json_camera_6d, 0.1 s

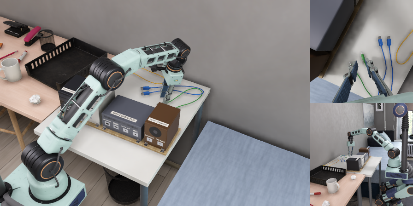R 45 -29 1546, -19 66 73, -29 -74 60, 28. Base. Camera 1815, 4 -75 -66
{"arm": {"position": [0.045, -0.029, 1.546], "rotation": [-0.939, 0.093, -0.330, -0.286, -0.744, 0.604], "gripper": 0.028}, "base": [0.000, 0.000, 0.000]}

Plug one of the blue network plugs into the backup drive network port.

{"arm": {"position": [0.046, -0.025, 1.559], "rotation": [-0.926, 0.107, -0.363, -0.319, -0.737, 0.596], "gripper": 0.019}, "base": [0.000, 0.000, 0.000]}
